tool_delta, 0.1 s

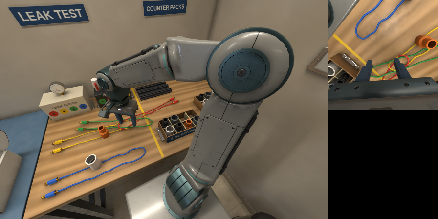R -161 433 342, 1 100 -1, -98 2 21, 53. Base. Head -26 46. Camera 547, 0 72 70, 100 0 0

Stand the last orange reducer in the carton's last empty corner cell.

R505526500499500497500 B500500500 E500500
